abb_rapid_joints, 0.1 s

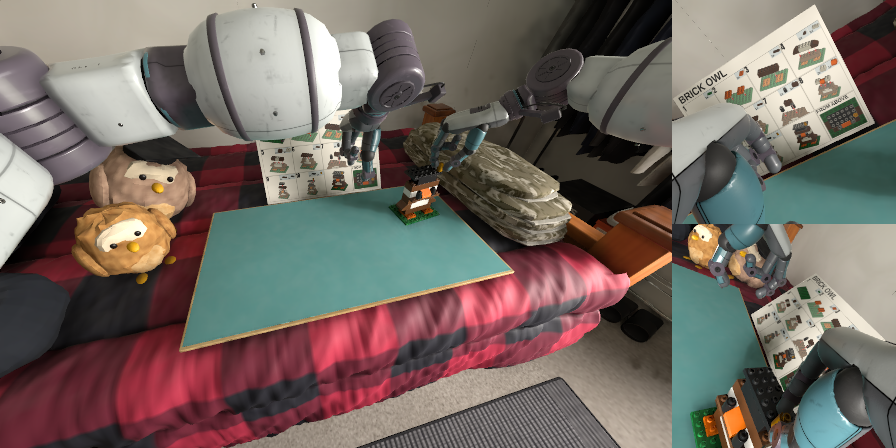R joints -27 111 61 92 134 -52 -52, 774 -393 189, 9 14 -99, 51 84 17, 1, tips 22 44 153, 24 75 154, 9 56 78. L joints 134 14 -88 100 61 -98 96, 748 -145 207, 1 0 -100, -98 -22 -1, 38, tips 22 -18 143, 22 -98 145, 9 -54 93. Torso joints 272. Camera 262 -13 482, 73 -12 -68, -16 -99 0
T_ROB_R: MoveAbsJ [-26.6,110.7,61.4,91.6,134.2,-52.5,-52.1], vmax, fine, tool0;
T_ROB_R: g_MoveTo 1.1;
T_ROB_R: Set_thumb [21.6,44.1,152.6];
T_ROB_R: Set_index [23.8,74.9,154.2];
T_ROB_R: Set_middle [9.0,56.3,78.2];
T_ROB_L: MoveAbsJ [134.4,13.5,-87.5,100.0,61.1,-98.0,95.8], vmax, fine, tool0;
T_ROB_L: g_MoveTo 37.6;
T_ROB_L: Set_thumb [22.2,-18.3,143.0];
T_ROB_L: Set_index [22.4,-98.4,144.9];
T_ROB_L: Set_middle [8.8,-54.2,92.6];
Set_torso [271.9];

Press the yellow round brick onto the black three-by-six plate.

T_ROB_R: MoveAbsJ [-26.6,110.8,61.4,91.4,134.3,-52.6,-52.2], vmax, fine, tool0;
T_ROB_R: g_MoveTo 0.0;
T_ROB_R: Set_thumb [21.6,46.1,152.1];
T_ROB_R: Set_index [24.3,72.4,153.7];
T_ROB_R: Set_middle [8.9,56.3,78.1];
T_ROB_L: g_MoveTo 37.7;
T_ROB_L: Set_thumb [21.8,-18.7,143.3];
T_ROB_L: Set_index [22.3,-98.6,145.1];
T_ROB_L: Set_middle [8.8,-54.2,92.3];
